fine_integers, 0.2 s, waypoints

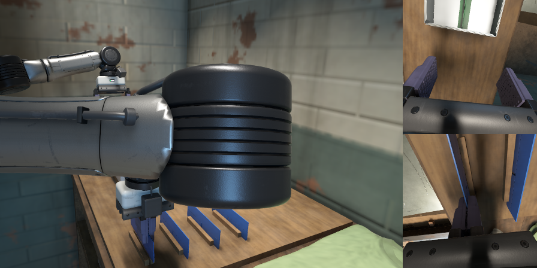R 360 -316 868, 0 0 -100, 90 -45 0, 1. L 700 183 1009, -16 -30 -94, -89 46 0, 94. Camera -11 -694 1203, 80 55 -26, 58 -82 3
35958,-31576,86796,26693,16542,0,59,70013,18309,100946,14715,-24165,2569,9400

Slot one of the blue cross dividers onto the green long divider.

36111,-31411,91796,26682,16557,4,22,70024,18300,100955,14718,-24167,2574,9400
